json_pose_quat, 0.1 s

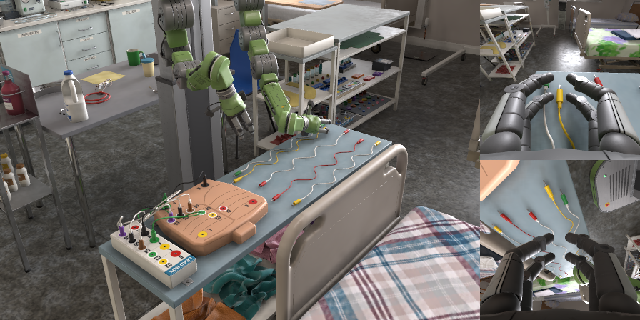R 480 -282 170, 14 31 -94, -91 42 0, 17, tips 18 -16 147, 18 16 147, -18 16 146, -18 -17 147. L 484 188 33, 0 94 -34, 100 0 0, 19, tips 18 17 146, 18 -18 146, -18 -18 147, -18 18 147. Base. Camera 1481 -1341 855, -61 63 -48, 73 68 -3
{"right": {"position": [0.480, -0.282, 0.170], "rotation": [0.147, -0.533, 0.828, 0.093], "gripper": 0.017, "thumb": [0.018, -0.016, 0.147], "index": [0.018, 0.016, 0.147], "middle": [-0.018, 0.016, 0.146], "ring": [-0.018, -0.017, 0.147]}, "left": {"position": [0.484, 0.188, 0.033], "rotation": [0.405, -0.580, -0.580, -0.405], "gripper": 0.019, "thumb": [0.018, 0.017, 0.146], "index": [0.018, -0.018, 0.146], "middle": [-0.018, -0.018, 0.147], "ring": [-0.018, 0.018, 0.147]}, "base": [0.000, 0.000, 0.000]}

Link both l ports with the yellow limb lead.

{"right": {"position": [0.481, -0.282, 0.169], "thumb": [0.018, -0.017, 0.147], "index": [0.018, 0.016, 0.146]}, "left": {"position": [0.484, 0.188, 0.026], "rotation": [0.404, -0.580, -0.580, -0.405], "gripper": 0.004, "thumb": [0.018, 0.014, 0.145], "index": [0.018, -0.013, 0.144], "middle": [-0.018, -0.013, 0.145], "ring": [-0.018, 0.013, 0.145]}}
